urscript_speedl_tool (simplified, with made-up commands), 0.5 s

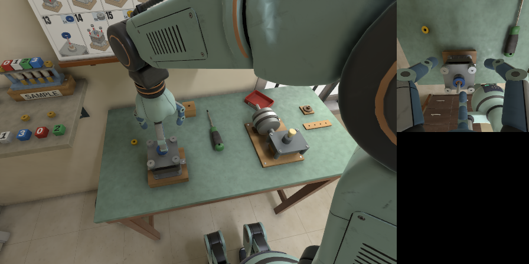R -98 412 301, 1 100 -1, 94 -1 -35, 96, tips 0 -60 147, 46 27 147, -47 27 147. Base. Camera 571, 0 81 59, 100 0 0

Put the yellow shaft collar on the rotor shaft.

speedl(in_tool([-0.017, -0.075, 0.012, 0.02, -0.01, -0.11]), a=5)
rq_move(128)
set_thumb([0.000, 0.025, 0.000])
set_index([-0.031, -0.017, 0.000])
set_middle([-0.003, 0.002, 0.000])
set_base([0.000, 0.000, 0.000])
